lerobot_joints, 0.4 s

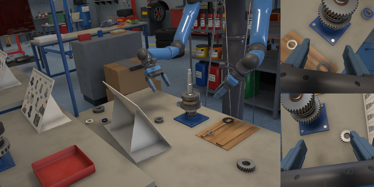R joints 11 30 72 40 -94 105, 653 -179 179, 22 62 -75, 94 -34 0, 94. L joints 7 27 76 41 -96 103, 623 139 171, 15 -64 -76, -97 -23 0, 72. Torso joints 707. Base. Camera 1802 556 695, -73 -57 -37, -57 81 -11
{"right_j1.pos": 10.9, "right_j2.pos": 30.3, "right_j3.pos": 72.0, "right_j4.pos": 40.5, "right_j5.pos": -93.6, "right_j6.pos": 104.7, "right_grip.pos": 100, "left_j1.pos": 7.3, "left_j2.pos": 26.8, "left_j3.pos": 76.3, "left_j4.pos": 40.8, "left_j5.pos": -96.3, "left_j6.pos": 103.1, "left_grip.pos": 77, "t1.pos": 707.4, "forward.pos": 0.0, "left.pos": 0.0, "turn_left.pos": 0.0}

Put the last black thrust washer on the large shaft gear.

{"right_j1.pos": 14.4, "right_j2.pos": 25.7, "right_j3.pos": 73.0, "right_j4.pos": 40.5, "right_j5.pos": -81.6, "right_j6.pos": 112.0, "right_grip.pos": 100, "left_j1.pos": 11.5, "left_j2.pos": 17.6, "left_j3.pos": 81.4, "left_j4.pos": 44.0, "left_j5.pos": -85.3, "left_j6.pos": 107.3, "left_grip.pos": 77, "t1.pos": 707.5, "forward.pos": 0.1, "left.pos": -0.2, "turn_left.pos": 0.0}
